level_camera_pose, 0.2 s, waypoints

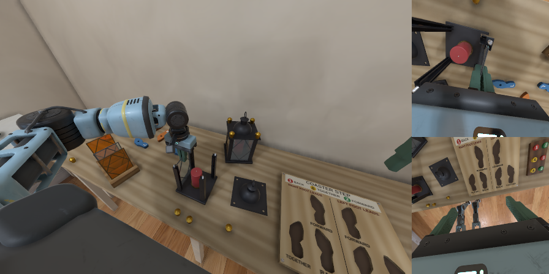R 381 188 128, 0 100 0, 92 0 -39, 110. L -95 443 384, 0 100 -1, -91 0 41, 3. Base. Head 23 40. Camera 593, 0 65 76, 100 0 0
R595547282500600500592500461110 L476611346500600499409500541003 B500500500 E500500

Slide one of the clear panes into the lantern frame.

L476611346500600499409500541000 E498498
